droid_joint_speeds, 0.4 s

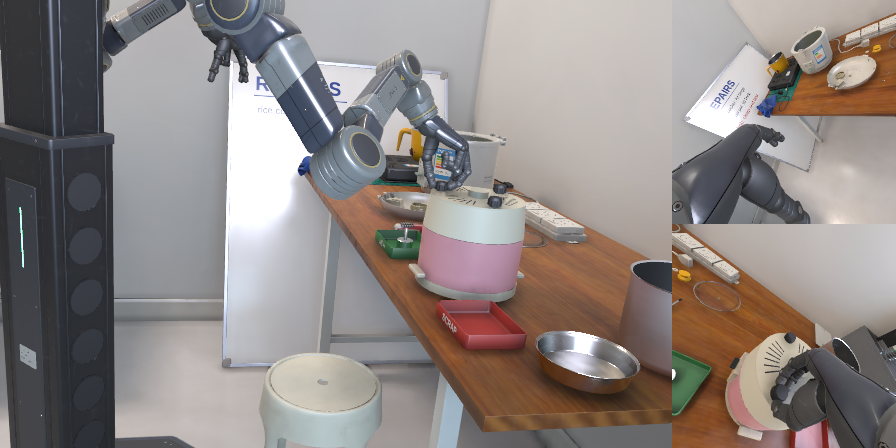R joints 75 42 -71 105 11 -95 56, 456 -421 208, -1 0 -100, 59 -81 0, 19, tips 15 30 124, 24 65 125, 6 63 124, -10 40 61, -21 40 55. L joints 48 66 -58 108 47 -97 37, 513 218 348, 0 0 -100, -100 0 0, 96, tips 15 12 123, 23 -106 124, 6 -106 125, -10 -40 66, -21 -39 60. Torso joints 638. Base. Camera -701 -907 460, 81 51 -28, 55 -83 9

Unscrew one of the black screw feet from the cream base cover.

[0.58, 0.28, -0.08, -0.21, 1.62, 0.89, -2.32, 0.97, -0.001, 0.010, -0.005, 0.000, -0.011, -0.003, 0.001, -0.008, -0.003, 0.000, 0.002, -0.011, -0.002, -0.001, -0.005, -0.01, 0.01, 0.01, -0.01, 0.01, 0.00, 0.00, 0.00, 0.000, 0.000, 0.000, 0.000, 0.000, 0.000, 0.000, 0.000, 0.000, 0.000, 0.000, 0.000, 0.000, 0.000, 0.000, -0.004, 0.000, 0.000, 0.000]
